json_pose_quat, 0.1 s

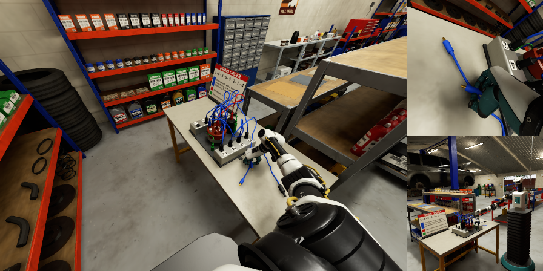R 372 -558 7, -6 -11 -99, 59 80 -12, 3, tips 18 33 107, 18 57 109, 6 45 63, -10 42 56, -22 42 51. Base. Head -30 42. Camera 64 -48 725, 64 -37 -67, -50 -87 0
{"arm": {"position": [0.372, -0.558, 0.007], "rotation": [0.010, -0.311, -0.948, 0.063], "gripper": 0.003, "thumb": [0.018, 0.033, 0.107], "index": [0.018, 0.057, 0.109], "middle": [0.006, 0.045, 0.063], "ring": [-0.010, 0.042, 0.056], "little": [-0.022, 0.042, 0.051]}, "base": [0.000, 0.000, 0.000], "head": [-0.523, 0.735]}

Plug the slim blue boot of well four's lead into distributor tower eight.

{"arm": {"position": [0.370, -0.557, 0.011], "rotation": [0.008, -0.311, -0.949, 0.054], "gripper": 0.000, "thumb": [0.021, 0.054, 0.092], "index": [0.024, 0.032, 0.089], "ring": [-0.011, 0.042, 0.056], "little": [-0.021, 0.041, 0.052]}}
